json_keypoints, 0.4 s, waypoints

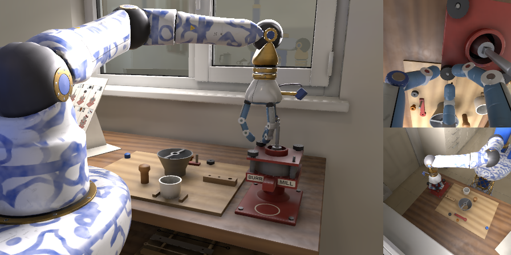R 550 -220 143, 0 0 -100, -93 38 0, 26, tips 0 -21 145, 18 6 145, -17 15 146. Camera -244 -387 352, 89 41 -23, 42 -91 0
{"arm": {"points": [549.9, -220.7, 263.1, 571.2, -228.9, 143.1, 529.0, -211.7, 143.0], "thumb": [0.0, -20.9, 145.1], "index": [18.4, 6.1, 145.1], "middle": [-16.7, 14.6, 146.3]}}

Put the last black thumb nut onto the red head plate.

{"arm": {"points": [571.9, -179.9, 270.3, 598.5, -176.1, 150.3, 545.5, -182.9, 150.2], "thumb": [0.0, -24.9, 146.1], "index": [21.4, 10.8, 145.8], "middle": [-21.0, 14.2, 146.3]}}
